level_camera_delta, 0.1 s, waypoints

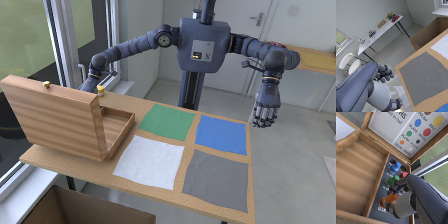R -325 672 951, -1 100 0, -41 0 -91, 16, tips 15 31 124, 24 62 125, 6 63 125, -10 43 56, -22 42 51. L 380 486 685, 0 100 0, 25 0 97, 56, tips 15 -12 124, 21 -82 126, 4 -82 125, -12 -83 122, -28 -85 109. Base. Camera 1569, 5 58 81, 100 -9 0

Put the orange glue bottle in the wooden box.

R500510500500500500486t500510497i499497499m500493497r500499500l501500500 L500500500500500500501t500501500i500500500m500500500r500500500l500499500 B500500500
